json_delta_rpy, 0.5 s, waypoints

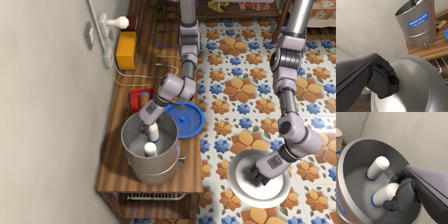R 441 -326 982, -6 -8 -100, 71 -70 1, 45, tips 15 17 125, 23 76 125, 5 78 126, -12 43 56, -28 40 51. L 601 99 976, 0 0 -100, -46 89 0, 25, tips 15 -27 124, 22 -66 126, 5 -67 125, -12 -59 122, -31 -60 109. Base. Camera 1018 -167 1923, -57 -9 -81, -10 99 -4

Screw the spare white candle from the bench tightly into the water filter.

{"right": {"position": {"x": -0.1, "y": -2.4, "z": 4.7}, "rotation": {"roll": -0.3, "pitch": -1.4, "yaw": 0.1}, "grip": 0.33, "thumb": {"thumb_x": 0.0, "thumb_y": -0.2, "thumb_z": -0.3}, "index": {"index_x": 0.0, "index_y": -0.2, "index_z": 0.0}, "middle": {"middle_x": 0.0, "middle_y": -0.2, "middle_z": -0.3}, "ring": {"ring_x": 0.1, "ring_y": 0.0, "ring_z": -0.1}, "little": {"little_x": 0.2, "little_y": 0.1, "little_z": -0.1}}, "left": {"position": {"x": -0.1, "y": -0.4, "z": 0.3}, "grip": 0.10, "thumb": {"thumb_x": 2.9, "thumb_y": -26.1, "thumb_z": -9.0}, "index": {"index_x": 0.0, "index_y": 13.0, "index_z": -4.0}, "middle": {"middle_x": -1.0, "middle_y": 14.1, "middle_z": -6.0}, "ring": {"ring_x": -0.3, "ring_y": 0.1, "ring_z": 0.0}, "little": {"little_x": 0.2, "little_y": 0.0, "little_z": 0.0}}, "base": {"forward": -0.1, "left": 0.1, "turn_left": 0.0}}
